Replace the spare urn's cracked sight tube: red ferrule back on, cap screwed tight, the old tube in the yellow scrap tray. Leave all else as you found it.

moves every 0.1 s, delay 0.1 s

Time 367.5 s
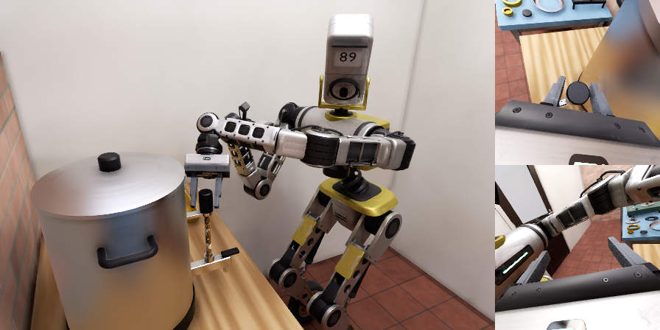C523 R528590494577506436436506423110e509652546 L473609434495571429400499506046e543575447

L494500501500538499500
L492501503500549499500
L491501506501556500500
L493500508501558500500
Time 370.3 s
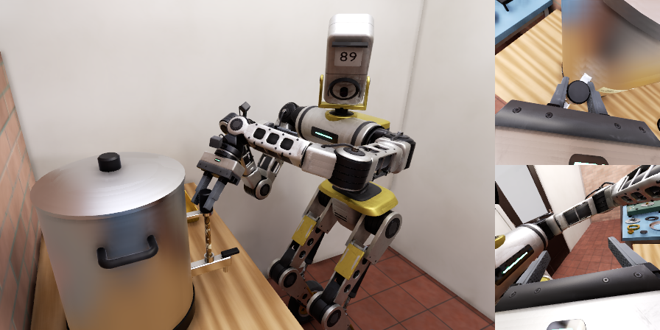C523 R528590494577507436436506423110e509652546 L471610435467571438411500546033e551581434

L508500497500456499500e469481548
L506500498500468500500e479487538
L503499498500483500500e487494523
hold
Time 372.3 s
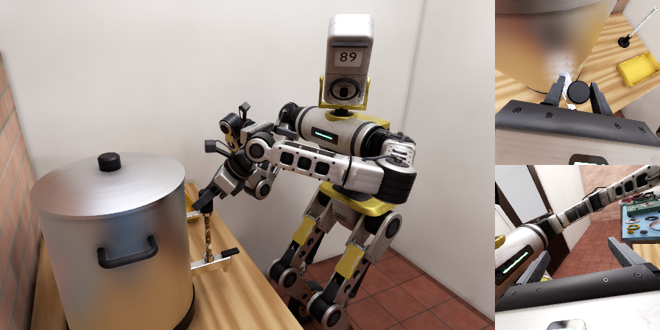C523 R528590494577507436436506423110e509652546 L469609441433571522532500595046e575585416

L503500507500542501500e474530511
L504501506500538501500e469520516
L504501505500531500476
L502501503499513500500
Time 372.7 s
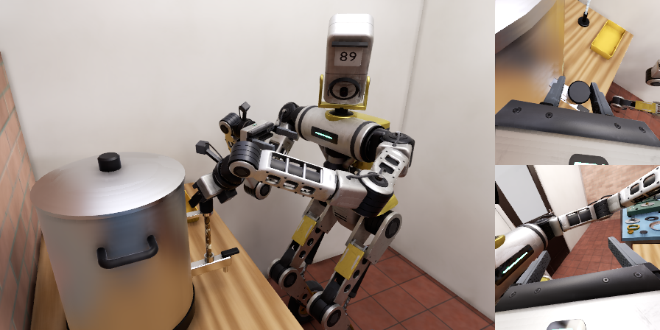C523 R528590494577507436436506423110e509652546 L470610443455571555576499565033e563593422

L498499498499490501500
L496499496499472500500
L495499494499461500500
L496499493499457501500
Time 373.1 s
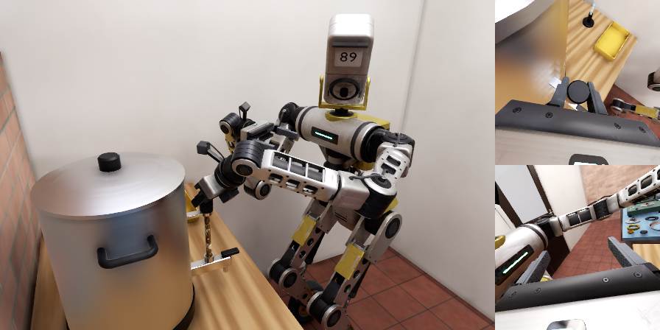C523 R528590494577507436436506423110e509652546 L469610442437571532544499590033e571593418

L497499492499458500500
L498499492499459500500e501488500
L499499492499457500500e489490506
L500500491499454500500
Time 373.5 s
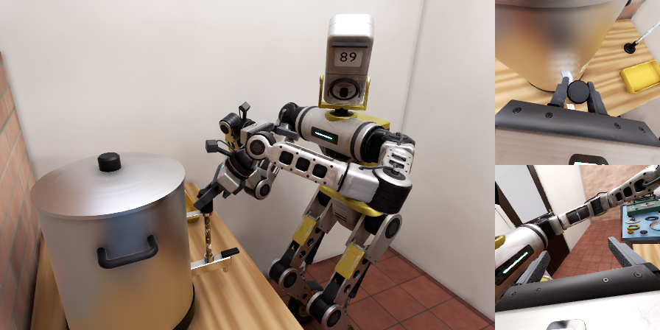C523 R528590494577507436436506423110e509652546 L469610439430571494492499600033e573588417

L502500491499451500500
L504500490500446499500
L506500490500442499500
L508499492500442499500
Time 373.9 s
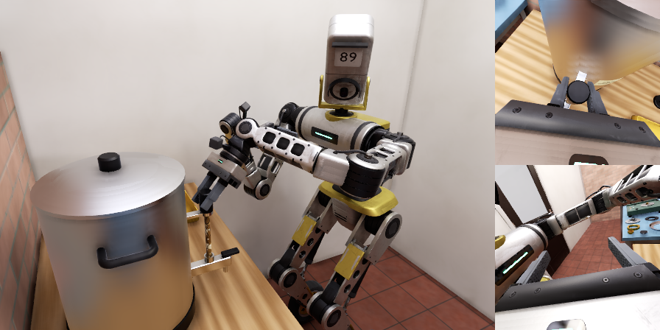C523 R528590494577507436436506423110e509652546 L471609435459571442418500557033e557583428

L509500494500445499500e456484552
L508500496500454499500e467482549
L506499497500467499513e479485539
L502499498500491500500e496490511
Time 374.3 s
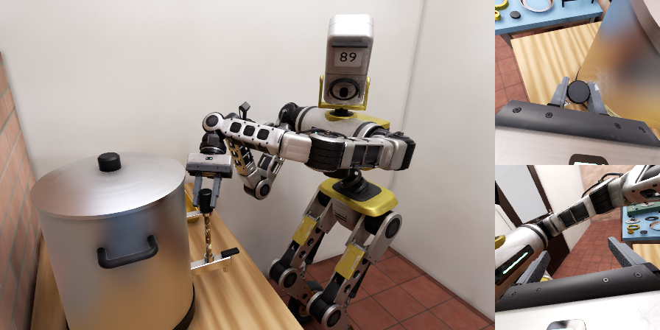C523 R528590494577507436436506423110e509652546 L473609434496571429400500506046e543576447

L498500500500514500500
L495501501500535499500
L492500503500548499500
L492500505500555500500
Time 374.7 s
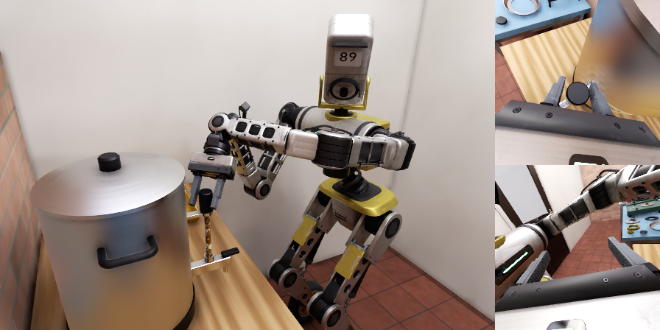C523 R528590494577507436436506423110e509652546 L471609434467571437412500547046e553574435

L493501508501558500500
L494501509500555500500
L496500509500550500500e536511475
L497500509500546500500e528509483
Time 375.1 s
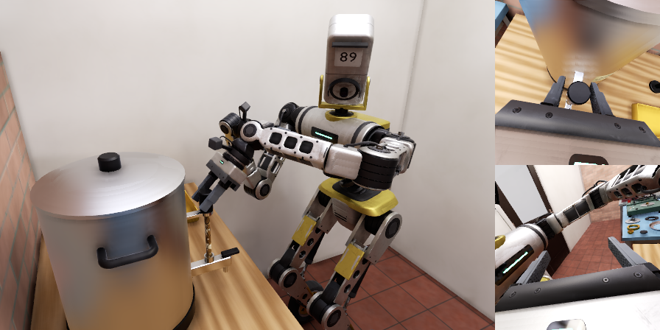C523 R528590494577507436436506423110e509652546 L469609438432571480472500596046e571579419

L499499507500543500500
L500500507500541500500
L501501507500540500500
L502500507500541500500e484524505
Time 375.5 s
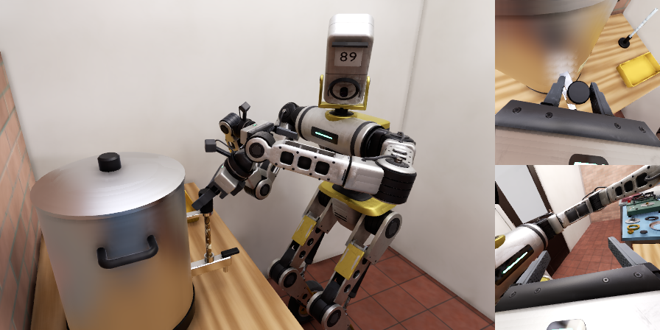C523 R528590494577507436436506423110e509652546 L469609441435571527538500592046e575585416

L503500508500542500500e473527512
L504501507500538500500e469518517
L504501505500531501476
L502500502499513501500
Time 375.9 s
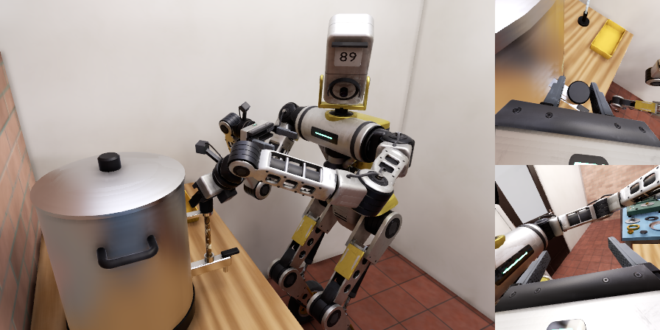C523 R528590494577507436436506423110e509652546 L470609443456570556578500563034e564593422

L498500499499490500500
L496500496499472500500
L495500494499461500500
L496500493499458500500
